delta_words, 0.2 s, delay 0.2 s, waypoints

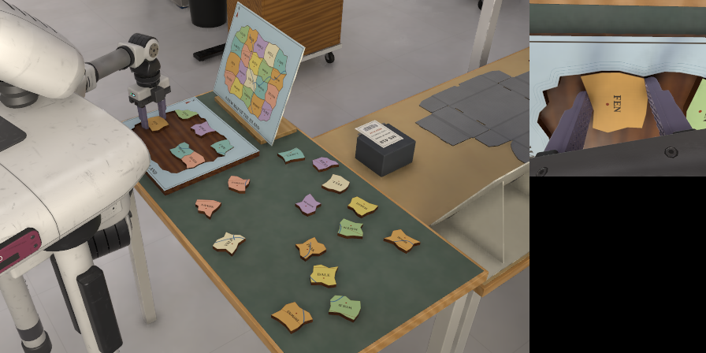R -320 948 1453, 0 100 -1, 66 0 75, 54. Base. Camera 973, 0 62 78, 100 1 0

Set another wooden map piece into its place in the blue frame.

R cw 1 open 7 B500500500
